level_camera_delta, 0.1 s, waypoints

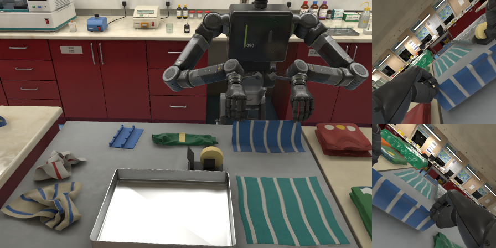R 212 613 1087, -2 91 -41, 1 -41 -91, 0, tips 15 46 122, 18 58 125, 4 54 124, -13 51 121, -28 53 109. L 431 613 1077, -2 91 -41, 11 41 91, 0, tips 19 -48 121, 24 -59 126, 5 -50 123, -13 -50 122, -28 -52 109. Base. Camera 1520, 0 51 86, 100 0 0

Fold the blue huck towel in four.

R500515510489500501500t506528484i501479491m501492496r500501500l500501500 L500515510490500500500t500475485i496521491m500504498r500500500l500500500 B500499500
